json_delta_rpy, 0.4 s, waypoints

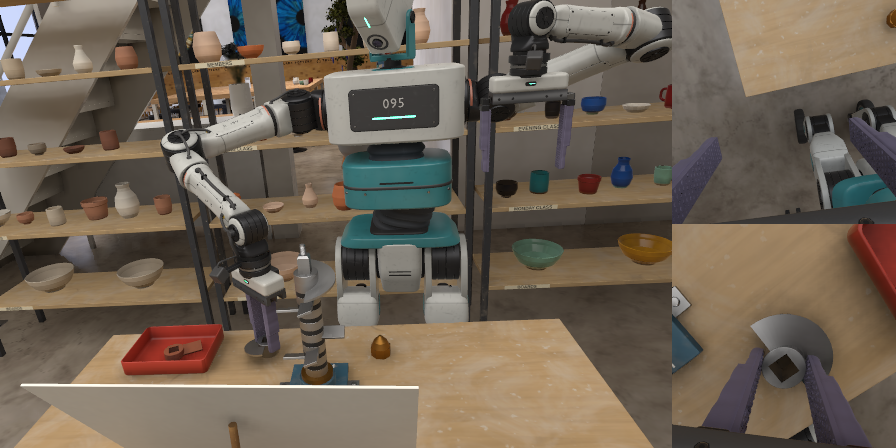R 432 -279 31, 0 0 -100, -65 -76 0, 42. L 300 249 358, 0 0 -100, 0 -100 0, 128. Base. Camera 1204 22 587, -92 -16 -35, -14 99 -8

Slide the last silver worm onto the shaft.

{"right": {"position": {"x": 25.6, "y": 30.9, "z": 135.5}, "rotation": {"roll": 0.0, "pitch": -0.2, "yaw": 0.0}, "grip": 0.23}, "left": {"position": {"x": -0.1, "y": 0.0, "z": 0.1}}, "base": {"forward": -0.2, "left": 0.0, "turn_left": 0.0}}
